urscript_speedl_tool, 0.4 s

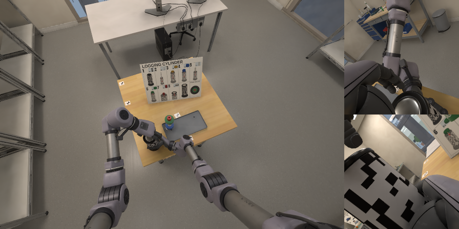R -152 833 182, -95 5 -30, -30 -1 96, 42, tips 14 16 122, 23 75 124, 5 70 124, -13 75 122, -36 86 108. L -125 721 190, 0 100 0, -98 0 18, 87, tips 15 3 125, 25 -97 125, 5 -100 125, -11 -40 66, -27 -37 60. Base. Head -11 66. Camera 1802, 0 91 41, 100 0 0

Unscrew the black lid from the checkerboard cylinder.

speedl(in_tool([0.000, 0.000, 0.000, 0.00, 0.00, 0.00]), a=5) # right
rq_move(183) # right
set_thumb([0.000, 0.000, 0.000]) # right
set_index([0.000, 0.000, 0.000]) # right
set_middle([0.000, 0.000, 0.000]) # right
set_ring([0.000, 0.000, 0.000]) # right
set_little([-0.002, -0.003, -0.001]) # right
speedl(in_tool([0.001, 0.000, 0.010, 0.00, 0.00, 0.08]), a=5) # left
rq_move(35) # left
set_thumb([0.000, -0.008, 0.000]) # left
set_index([0.000, 0.007, 0.001]) # left
set_middle([0.000, 0.006, -0.001]) # left
set_ring([0.000, 0.000, -0.002]) # left
set_little([0.000, 0.000, 0.000]) # left
set_base([0.000, 0.000, 0.000])
set_head([0.00, 0.00])
